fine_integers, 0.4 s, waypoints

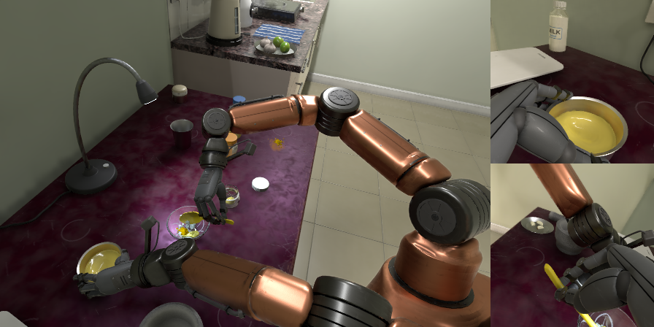R 461 -260 106, -37 38 -85, 57 81 12, 0, tips 13 32 104, 18 45 105, 3 44 106, -10 44 102. L 715 -190 33, 52 -63 -58, -77 -64 1, 81, tips 14 8 103, 19 -90 104, 4 -83 106, -10 -81 102. Camera 480 164 634, -10 -76 -65, -99 7 8
46121,-26005,10558,-7519,-25213,-3733,2,1253,3211,10449,1832,4503,10521,313,4444,10560,-1014,4383,10224,71531,-19047,3279,22533,-10481,11642,8060,1362,771,10336,1925,-8998,10390,368,-8305,10628,-1043,-8149,10218

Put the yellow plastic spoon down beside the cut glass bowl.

46415,-26108,8320,-7406,-25235,-3704,0,1443,6111,8948,1590,2556,9527,358,3749,10273,-1031,4016,10055,73212,-19262,2969,22263,-10831,11494,6850,1162,671,10336,1625,-8298,10590,385,-8116,10609,-1008,-8183,10300
